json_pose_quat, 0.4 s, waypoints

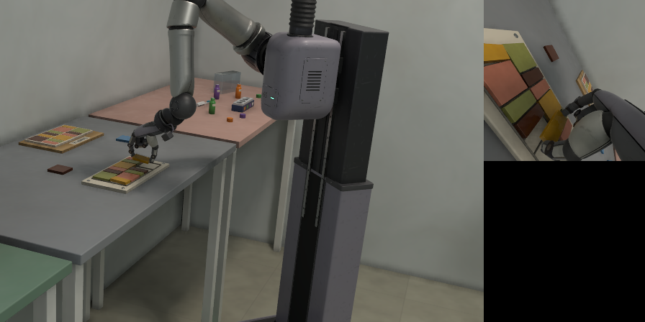R 413 -159 48, -4 -21 -98, 74 -67 11, 28, tips 12 12 104, 12 67 105, 5 37 53, -8 36 47. Base. Camera 969 1488 605, -44 -84 -30, -89 44 9
{"arm": {"position": [0.413, -0.159, 0.048], "rotation": [0.087, 0.911, 0.399, -0.061], "gripper": 0.028, "thumb": [0.012, 0.012, 0.104], "index": [0.012, 0.067, 0.105], "middle": [0.005, 0.037, 0.053], "ring": [-0.008, 0.036, 0.047]}, "base": [0.000, 0.000, 0.000]}

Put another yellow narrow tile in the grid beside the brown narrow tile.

{"arm": {"position": [0.414, -0.157, 0.047], "rotation": [0.091, 0.918, 0.382, -0.065], "gripper": 0.012, "thumb": [0.013, 0.026, 0.102], "index": [0.013, 0.054, 0.104], "middle": [0.005, 0.037, 0.054], "ring": [-0.008, 0.035, 0.047]}}
